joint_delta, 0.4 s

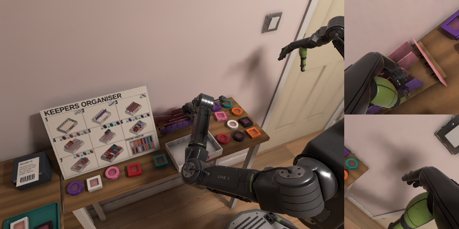R joints 72 65 -33 114 -107 102 -144, 450 -333 1077, 0 0 -100, 100 0 0, 96, tips 15 -12 123, 21 106 124, 4 106 125, -13 107 122, -28 104 102. L joints 52 20 -48 86 30 -78 33, 598 94 827, 1 1 -100, -98 19 0, 8, tips 15 -35 124, 24 -58 126, 6 -58 126, -10 -41 66, -21 -39 59. Torso joints 353. Base. Camera -24 613 1621, 61 -39 -69, -54 -84 -1

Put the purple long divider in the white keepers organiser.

L498500499500498502501492t500496501i500506500m500506500r500500500l499500500 B500500500
